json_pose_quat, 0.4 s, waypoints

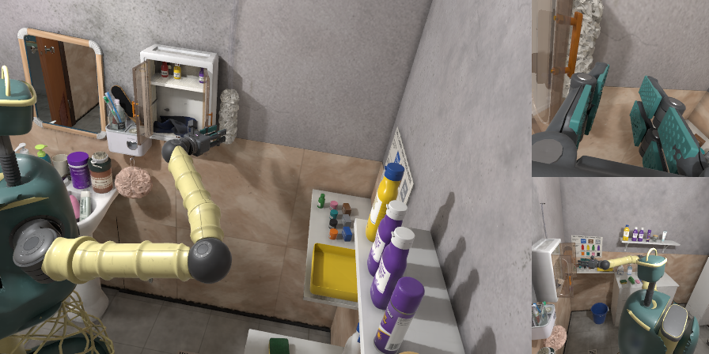R 738 -41 1348, 93 37 -8, 37 -93 0, 36. Base. Camera 14 -1268 2110, 52 65 -55, 82 -57 11
{"arm": {"position": [0.738, -0.041, 1.348], "rotation": [0.127, -0.722, -0.140, -0.665], "gripper": 0.036}, "base": [0.000, 0.000, 0.000]}

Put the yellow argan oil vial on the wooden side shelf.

{"arm": {"position": [0.623, 0.017, 1.429], "rotation": [0.210, -0.703, -0.231, -0.639]}}
